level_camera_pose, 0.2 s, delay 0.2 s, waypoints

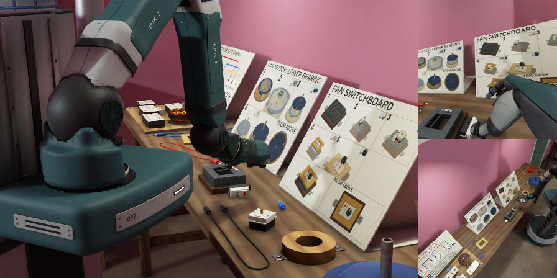R 77 406 1325, -13 63 77, 99 0 16, 42, tips 15 8 124, 15 86 125, 6 44 74. Base. Camera 509, -1 25 97, 100 3 0
R519601581487563577599500516042t500500500i500500500m500500500 B500500500

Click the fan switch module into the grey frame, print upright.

R520611581487562578599500516042i500500501
